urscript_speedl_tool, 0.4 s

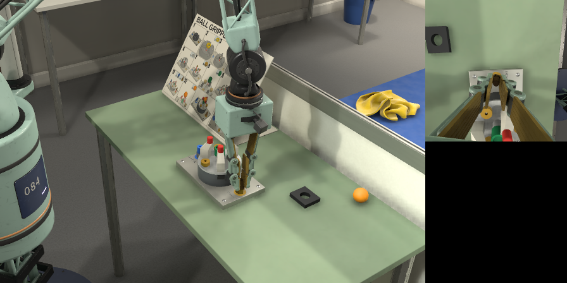R 82 874 1152, 0 100 0, -92 0 -39, 16. Base. Camera 1693, 1 55 84, 100 -1 0

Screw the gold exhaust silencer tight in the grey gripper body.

speedl(in_tool([0.002, 0.001, 0.000, 0.00, -0.01, 1.55]), a=5)
rq_move(254)
set_base([0.000, 0.000, 0.000])
